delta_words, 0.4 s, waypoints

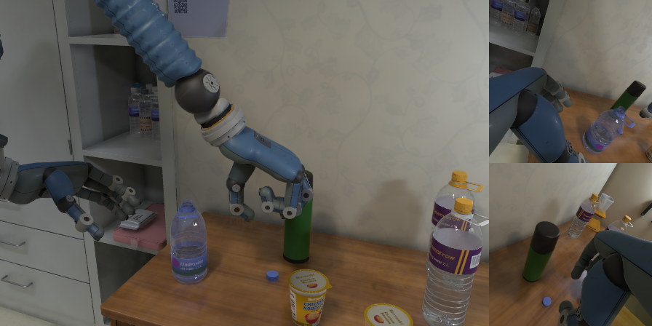R 53 415 838, -2 100 10, 100 2 -1, 31, tips 29 34 185, 30 111 179, 10 70 120, -18 64 106. L -293 434 884, 79 58 -22, -27 0 -96, 119, tips 26 -2 198, 37 -147 200, 7 -147 200, -22 -149 194. Camera 583, 0 33 94, 100 -1 0

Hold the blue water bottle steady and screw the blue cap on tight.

R right 16 down 84 away 20 tipnear 5 tipright 1 close 7t501506492i501498499m500500500r500500500 L right 0 tipaway 0 open 1t500500500i500500500m500500500r500501500
